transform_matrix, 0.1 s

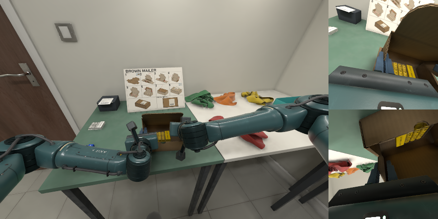R 491 -110 101, 82 -5 -57, 10 99 5, 20. L 495 56 84, 96 4 -29, 6 -100 5, 2. Base. Camera 119 -7 424, 85 -6 -52, -8 -100 0
right matrix: -0.564 0.097 0.820 0.491 0.094 0.994 -0.053 -0.110 -0.821 0.047 -0.569 0.101; gripper: 0.020
left matrix: 0.287 0.059 0.956 0.495 0.066 -0.997 0.042 0.056 0.956 0.051 -0.290 0.084; gripper: 0.002
base: 0.000 0.000 0.000

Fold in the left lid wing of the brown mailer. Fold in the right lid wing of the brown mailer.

right matrix: -0.592 0.005 0.806 0.467 -0.010 1.000 -0.014 -0.115 -0.806 -0.016 -0.592 0.120; gripper: 0.021
left matrix: 0.294 -0.007 0.956 0.495 -0.008 -1.000 -0.005 0.061 0.956 -0.006 -0.294 0.084; gripper: 0.000
